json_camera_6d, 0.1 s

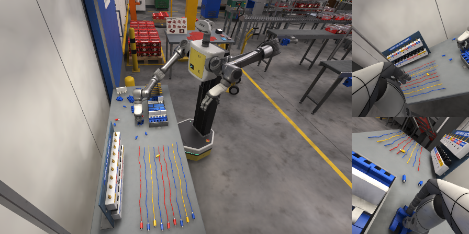R -303 29 1472, -6 74 67, 3 68 -74, 1, tips 16 38 135, 17 63 136, 7 47 80, -11 43 71. L 217 -80 1083, -6 73 68, 86 -31 41, 104, tips 9 10 133, 25 -112 135, 6 -113 135, -11 -113 131. Base. Camera 1066, 5 -73 -68
{"right": {"position": [-0.303, 0.029, 1.472], "rotation": [0.998, 0.019, 0.064, 0.034, 0.676, -0.736], "gripper": 0.001, "thumb": [0.016, 0.038, 0.135], "index": [0.017, 0.063, 0.136], "middle": [0.007, 0.047, 0.080], "ring": [-0.011, 0.043, 0.071]}, "left": {"position": [0.217, -0.080, 1.083], "rotation": [-0.510, -0.605, 0.612, 0.858, -0.311, 0.408], "gripper": 0.104, "thumb": [0.009, 0.010, 0.133], "index": [0.025, -0.112, 0.135], "middle": [0.006, -0.113, 0.135], "ring": [-0.011, -0.113, 0.131]}, "base": [0.000, 0.000, 0.000]}

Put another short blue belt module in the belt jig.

{"right": {"position": [-0.303, 0.030, 1.473], "rotation": [0.998, 0.019, 0.064, 0.034, 0.677, -0.735], "gripper": 0.000, "thumb": [0.017, 0.045, 0.132], "index": [0.018, 0.054, 0.133], "middle": [0.007, 0.047, 0.077], "ring": [-0.011, 0.043, 0.068]}, "left": {"position": [0.217, -0.079, 1.083], "rotation": [-0.510, -0.604, 0.612, 0.858, -0.311, 0.407], "gripper": 0.104, "thumb": [0.009, 0.010, 0.133], "index": [0.025, -0.112, 0.135], "middle": [0.006, -0.113, 0.135], "ring": [-0.011, -0.113, 0.131]}, "base": [0.000, 0.000, 0.000]}
